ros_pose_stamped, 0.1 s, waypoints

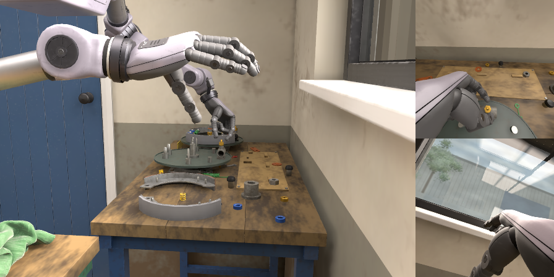R 381 -256 310, 70 26 -67, 71 -17 68, 96, tips 15 -12 123, 26 105 124, 5 106 125, -16 106 122, -40 102 103. L 329 454 110, -8 -52 -85, -87 -37 31, 11, tips 15 -28 124, 22 -65 126, 5 -44 74, -11 -40 66, -27 -37 59. Base. Camera 423 -826 346, -11 98 -19, 99 11 0
right_pose: {position: {x: 0.3808, y: -0.2555, z: 0.3099}, orientation: {x: 0.665, y: 0.625, z: 0.377, w: 0.157}}
right_gripper: {position: 0.0960}
right_thumb: {thumb_x: 0.0150, thumb_y: -0.0121, thumb_z: 0.1231}
right_index: {index_x: 0.0259, index_y: 0.1054, index_z: 0.1244}
right_middle: {middle_x: 0.0050, middle_y: 0.1063, middle_z: 0.1253}
right_ring: {ring_x: -0.0161, ring_y: 0.1062, ring_z: 0.1217}
right_little: {little_x: -0.0397, little_y: 0.1020, little_z: 0.1032}
left_pose: {position: {x: 0.3285, y: 0.4545, z: 0.1099}, orientation: {x: 0.822, y: -0.499, z: 0.105, w: 0.253}}
left_gripper: {position: 0.0114}
left_thumb: {thumb_x: 0.0151, thumb_y: -0.0278, thumb_z: 0.1242}
left_index: {index_x: 0.0220, index_y: -0.0648, index_z: 0.1259}
left_middle: {middle_x: 0.0050, middle_y: -0.0437, middle_z: 0.0741}
left_ring: {ring_x: -0.0113, ring_y: -0.0403, ring_z: 0.0662}
left_little: {little_x: -0.0270, little_y: -0.0374, little_z: 0.0594}
base: {forward: 0.0000, left: 0.0000, turn_left: 0.000}

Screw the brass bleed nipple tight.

right_pose: {position: {x: 0.3808, y: -0.2557, z: 0.3100}, orientation: {x: 0.666, y: 0.627, z: 0.375, w: 0.155}}
left_pose: {position: {x: 0.3271, y: 0.4526, z: 0.1120}, orientation: {x: 0.893, y: -0.389, z: 0.087, w: 0.207}}
left_gripper: {position: 0.0109}
left_thumb: {thumb_x: 0.0151, thumb_y: -0.0282, thumb_z: 0.1242}
left_index: {index_x: 0.0221, index_y: -0.0648, index_z: 0.1260}
left_middle: {middle_x: 0.0050, middle_y: -0.0437, middle_z: 0.0733}
left_ring: {ring_x: -0.0114, ring_y: -0.0405, ring_z: 0.0657}
left_little: {little_x: -0.0272, little_y: -0.0372, little_z: 0.0594}
base: {forward: 0.0001, left: -0.0003, turn_left: 0.000}
